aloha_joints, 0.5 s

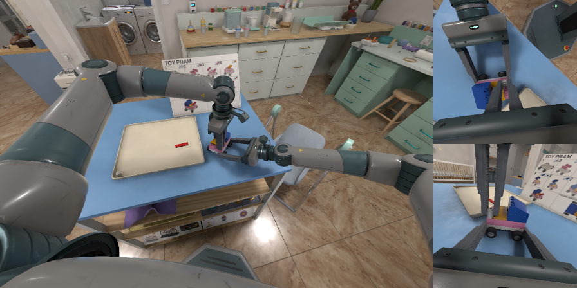R joints 70 35 -104 104 -29 0 -84, 594 67 821, 25 91 -34, 96 -27 0, 95. L joints 91 27 -97 108 -92 84 -25, 557 83 875, 0 0 -100, -96 27 0, 15. Torso joints 656. Base. Head 12 49. Camera 132 16 1378, 64 13 -75, 20 -98 0
[1.583, 0.476, -1.685, 1.883, -1.601, 1.468, -0.432, 0.11, 1.229, 0.610, -1.821, 1.807, -0.510, -0.005, -1.462, 0.74, 0.656, 0.000, 0.000, 0.000, 0.202, 0.851]

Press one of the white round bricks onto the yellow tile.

[1.582, 0.475, -1.685, 1.881, -1.601, 1.467, -0.434, 0.00, 1.231, 0.610, -1.823, 1.807, -0.510, -0.004, -1.462, 0.66, 0.655, 0.000, 0.000, 0.000, 0.201, 0.851]
